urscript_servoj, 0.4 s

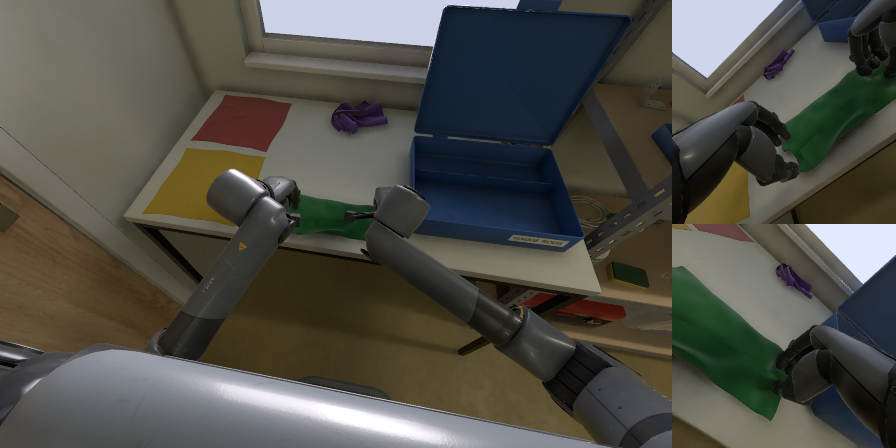R joints 24 26 -54 107 2 -77 62, 533 -24 818, 3 1 -100, 100 5 3, 17, tips 17 30 123, 25 63 125, 6 64 125, -14 64 121. L joints -6 19 -21 128 0 -78 24, 486 190 861, 5 0 -100, -100 6 -5, 37, tips 17 -20 124, 26 -73 125, 6 -74 125, -15 -73 121. Torso joints 654. Base. Head 10 56. Camera 119 12 1396, 55 10 -83, 17 -99 0
servoj([0.4208, 0.4601, -0.9470, 1.8628, 0.0265, -1.3470, 1.0863]) # right
rq_move(210) # right
set_thumb([0.017, 0.030, 0.123]) # right
set_index([0.025, 0.063, 0.125]) # right
set_middle([0.006, 0.064, 0.125]) # right
set_ring([-0.014, 0.064, 0.121]) # right
servoj([-0.1063, 0.3266, -0.3660, 2.2317, 0.0047, -1.3587, 0.4121]) # left
rq_move(158) # left
set_thumb([0.017, -0.020, 0.124]) # left
set_index([0.026, -0.073, 0.125]) # left
set_middle([0.006, -0.074, 0.125]) # left
set_ring([-0.015, -0.073, 0.121]) # left
set_torso([0.654])
set_base([0.000, 0.000, 0.0000])
set_head([0.1731, 0.9781])

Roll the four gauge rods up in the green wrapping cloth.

servoj([0.4190, 0.4606, -0.9499, 1.8565, 0.0242, -1.3420, 1.0874]) # right
rq_move(204) # right
set_thumb([0.017, 0.028, 0.124]) # right
set_index([0.025, 0.064, 0.124]) # right
set_ring([-0.015, 0.064, 0.121]) # right
servoj([-0.1040, 0.3263, -0.3655, 2.2295, 0.0058, -1.3594, 0.4120]) # left
set_base([0.000, 0.000, -0.0002])
